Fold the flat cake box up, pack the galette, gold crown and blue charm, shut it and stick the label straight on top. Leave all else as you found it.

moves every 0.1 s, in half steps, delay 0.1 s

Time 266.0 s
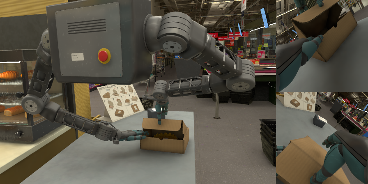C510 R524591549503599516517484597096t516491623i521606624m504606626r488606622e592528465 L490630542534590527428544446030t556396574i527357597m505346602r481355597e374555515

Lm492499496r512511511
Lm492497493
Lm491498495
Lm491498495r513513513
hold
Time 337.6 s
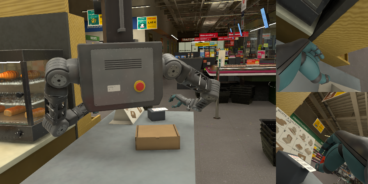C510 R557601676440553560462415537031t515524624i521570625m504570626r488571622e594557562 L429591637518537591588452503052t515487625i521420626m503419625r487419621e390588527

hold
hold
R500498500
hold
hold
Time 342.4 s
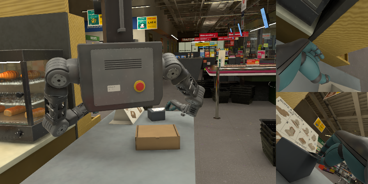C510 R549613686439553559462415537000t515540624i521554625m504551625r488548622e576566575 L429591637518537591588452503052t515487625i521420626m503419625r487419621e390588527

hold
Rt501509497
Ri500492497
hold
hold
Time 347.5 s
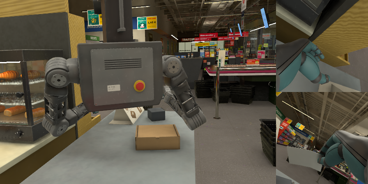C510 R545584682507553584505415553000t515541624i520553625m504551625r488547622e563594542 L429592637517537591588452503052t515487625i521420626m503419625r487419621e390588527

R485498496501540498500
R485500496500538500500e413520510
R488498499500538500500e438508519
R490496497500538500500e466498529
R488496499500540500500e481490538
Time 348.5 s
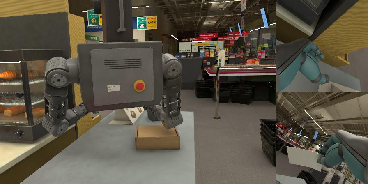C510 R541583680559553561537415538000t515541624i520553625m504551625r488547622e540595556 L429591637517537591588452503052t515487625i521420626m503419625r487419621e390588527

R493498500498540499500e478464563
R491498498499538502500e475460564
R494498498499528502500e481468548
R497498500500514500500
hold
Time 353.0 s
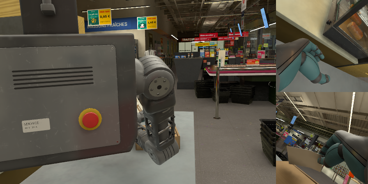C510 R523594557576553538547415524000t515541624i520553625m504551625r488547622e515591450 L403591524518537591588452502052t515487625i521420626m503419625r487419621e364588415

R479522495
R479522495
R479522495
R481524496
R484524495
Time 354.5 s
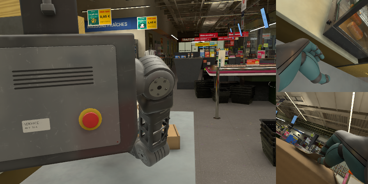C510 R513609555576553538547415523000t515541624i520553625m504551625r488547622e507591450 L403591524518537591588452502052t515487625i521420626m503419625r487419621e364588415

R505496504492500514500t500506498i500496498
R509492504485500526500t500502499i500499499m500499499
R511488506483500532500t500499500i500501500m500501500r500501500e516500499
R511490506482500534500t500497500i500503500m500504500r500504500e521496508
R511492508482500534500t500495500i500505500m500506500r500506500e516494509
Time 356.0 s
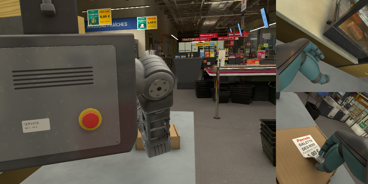C510 R518610557506600503589493545023t515525625i521563625m504563625r488564622e510587457 L403591524518537591588452502052t515487625i521420626m503419625r487419621e364588415

R508504503482500534500t500505500
R508504503483500532500t500507499i500498500m500498500
R505504504485500531500t501513497i500494499m500496499
R503504502491500518500t500504499i500499500m500499500
Rt500506498i500498499m500499499
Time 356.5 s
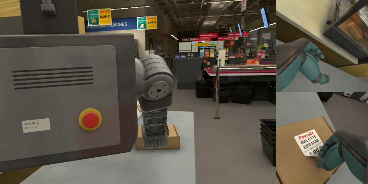C510 R518611557479597490587523544010t516535623i520560625m504561625r488564622e510583462 L403591524518537591588452502052t515487625i521420626m503419625r487419621e364588415

Rt499494502i501504501m500503501
R501500498498500499500i501505501
hold
Ri500505501
R500502500i500504501
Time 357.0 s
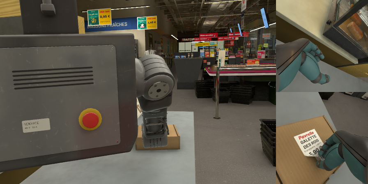C510 R518611557479597489587524544017t515531625i521562625m504563625r488564622e510582463 L403591524518537591588452502052t515487625i521420626m503419625r487419621e364588415

R500506500i500504502
R500508500i500505502
R498510499
Rm500501500
Ri500508502
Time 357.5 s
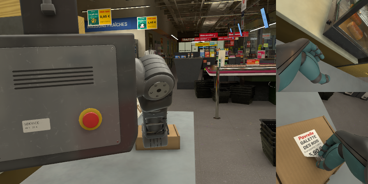C510 R518611557479597489587523544016t515530625i521560625m504563625r488564622e510582463 L403591524518537591588452502052t515487625i521420626m503419625r487419621e364588415

hold
R497508498499500502500t500495500i501514502m500506500r500505500
R492508497t500483499i501526500m500514499r500517500
R488508499t500477499i501537498m500524499
R490508497500500497500i501539497m500524499r500512500e504502498
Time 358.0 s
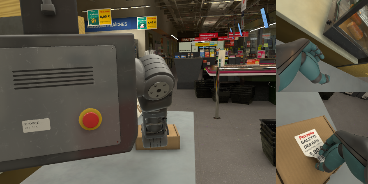C510 R517610558479597490587524544042t515517624i521572624m504575624r488577622e509582463 L403591524518537591588452502052t515487625i521420626m503419625r487419621e364588415

R490510493500500497500t500490500i500535496m500523498r500510500e512504494
R493514490500500497500i500527496m500515499e515504494
R493514490498500499500i500519497e512504494
R493514490498500499500i500511499
R493514490i500503500m500498502
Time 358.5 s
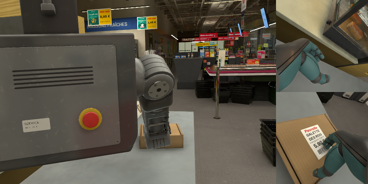C510 R515610557482598492587519544080t515507624i521605621m505598622r488587622e512582462 L403591525518537591588452502052t515487625i521420626m503419625r487419621e364588414

R490512490498500499500i500495502m499496503
R490512490i500489503m499493503
R487512490498502499500i500483504m498490503
R486512489i500485503m499490502
R486512489500500500500i500490501m499489502
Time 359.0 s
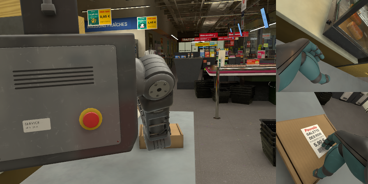C510 R514610556486599493589515544071t515507624i521592625m504593625r488587622e511584461 L403591525518537591588452502052t515487625i521420626m503419625r487419621e364588415

R487512490i500493500m500491501
R487512490500500500500i500494500m500492501
R486510492i500498500
hold
R494510495
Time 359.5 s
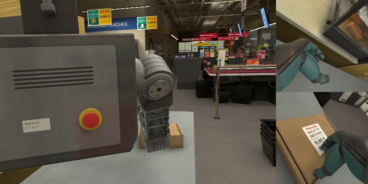C510 R512610555488599495589513544063t515507624i521586625m504584626r488587622e511585460 L403591524518537591588452502052t515487625i521420626m503419625r487419621e364588415

hold
Rm501500500
R495508496m501501500
R495496496i500500501m501502500
R501484498
R530486513500500500500m500502499
R557496525
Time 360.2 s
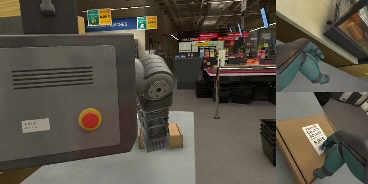C510 R514608556488599494589514544063t515507624i521586626m504585626r488587622e511584461 L403591524518537591588452502052t515487625i521420626m503419625r487419621e364588415

R544506521
R517512508i500501499
R498518499
R498514499
R500498500m500501500
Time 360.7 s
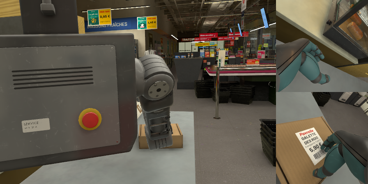C510 R520610558488599494589513544064t515507624i521585625m504586625r488587622e513583462 L403591524518537591588452502052t515487625i521420626m503419625r487419621e364588415

R499486504
R498484536
R500492570
R502496588
R502500581
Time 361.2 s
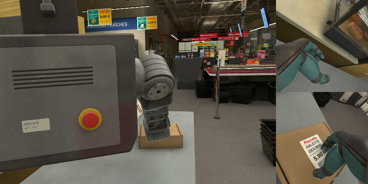C510 R520608570488599494589514544065t515507624i521587625m504587625r488587622e511573472 L403591524518537591588452502052t515487625i521420626m503419625r487419621e364588415

R501506548
R501514516
R500518500
R498514499
R498502499
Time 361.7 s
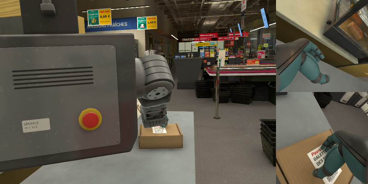C510 R521610577488599494589513544064t515507624i520586625m504587625r488587622e509566477 L403591524518537591588452502052t515487625i521420626m503419625r487419621e364588415

R492490497i501501501
R458488499
R429492502
R442504501
R477512501
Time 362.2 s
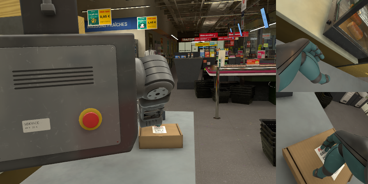C510 R511608577488599494589514544065t515507624i521587626m504587625r488587622e506566477 L403591524518537591588452502052t515487625i521420626m503419625r487419621e364588415

R500516500
R503512500
R500502497
R503490490i500503500
R521488461
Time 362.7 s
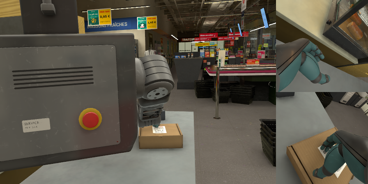C510 R510609577488599494589513544064t515507624i521586626m504587625r488587622e504565477 L403591524518537591588452502052t515487625i521420626m503419625r487419621e364588415

R538494436
R531508445
R511514478i500499500
R499514502
R499512504
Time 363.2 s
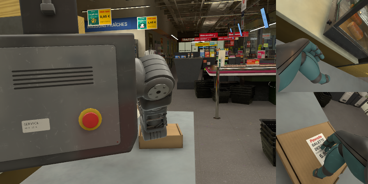C510 R515610567488599494589513544065t515507624i521587626m504587625r488587622e509576469 L403591524518537591588452502052t515487625i521420626m503419625r487419621e364588415

R501500498
R494488491i501502500
R476488465e503522480
R461494441
R470508450
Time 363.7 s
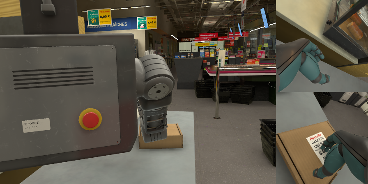C510 R512608563488599494589513544065t515507624i521587626m504587625r488587622e509578467 L403591525518537591588452502052t515487625i521420626m503419625r487419621e364588415

R487514480
R499514502
R502510504
R500494500
R500476497
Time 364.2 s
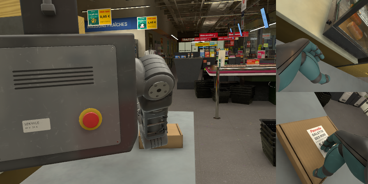C510 R509610558488599494589513544064t515507624i521586625m504587625r488587622e508582463 L403591524518537591588452502052t515487625i521420626m503419625r487419621e364588415

R500474500
hold
hold
hold
R470478493t500488500i500512500m500512500r500513500
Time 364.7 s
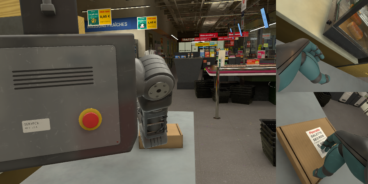C510 R509607558488599494589514544065t515507624i521587626m504587625r488587622e508582464 L403591524518537591588452502052t515487625i521420626m503419625r487419621e364588415

R441454486t500483499i500517499m500518500r500520500
R424442481t500483498i500514499m500517500
R426444480r500509499
R428446479i500504499
R435448484
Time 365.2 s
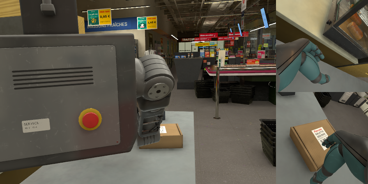C510 R491593554488599494589513544096t515489623i521604625m504606625r487607622e499579466 L403591524518537591588452502052t515487625i521420626m503419625r487419621e364588415

R457468491
R485488496
hold
hold
hold
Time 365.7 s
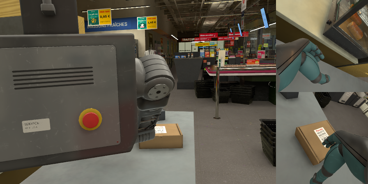C510 R486589553488599494589514544096t515488623i521606624m504606625r487607622e496578467 L403591524518537591588452502052t515487625i521420626m503419625r487419621e364588415

hold
hold
R499500502
R499500502
hold
hold
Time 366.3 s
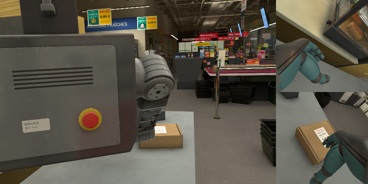C510 R486589553488599494589514544096t515488623i521606624m504606625r487607622e496578467 L403591524518537591588452502052t515487625i521420626m503419625r487419621e364588415

hold
hold
hold
hold
hold
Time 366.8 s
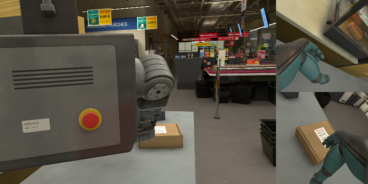C510 R486589553488599494589514544096t515488623i521606624m504606625r487607622e496578467 L403591524518537591588452502052t515487625i521420626m503419625r487419621e364588415

hold
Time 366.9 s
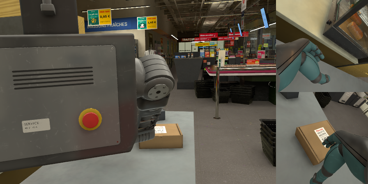C510 R486589553488599494589514544096t515488623i521606624m504606625r487607622e496578467 L403591524518537591588452502052t515487625i521420626m503419625r487419621e364588415

hold
hold
hold
hold
hold
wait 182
done
